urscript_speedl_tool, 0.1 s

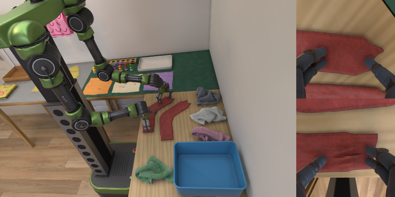R -179 1036 896, 0 100 -1, 1 -1 -100, 70, tips 0 -44 145, 12 43 147, -12 43 147. L -43 1037 1124, -2 100 -1, 84 2 54, 68, tips 0 43 146, 12 -42 147, -12 -42 147. Base. Camera 1062, -11 66 74, 99 17 0

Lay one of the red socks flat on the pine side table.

speedl(in_tool([0.003, 0.000, 0.006, 0.00, 0.00, 0.00]), a=5) # right
rq_move(103) # right
set_thumb([0.000, 0.000, 0.000]) # right
set_index([0.000, 0.000, 0.000]) # right
set_middle([0.000, 0.000, 0.000]) # right
speedl(in_tool([0.003, -0.002, 0.009, 0.00, 0.00, 0.00]), a=5) # left
rq_move(102) # left
set_thumb([0.000, 0.000, 0.000]) # left
set_index([0.000, 0.000, 0.000]) # left
set_middle([0.000, 0.000, 0.000]) # left
set_base([0.000, 0.000, 0.00])
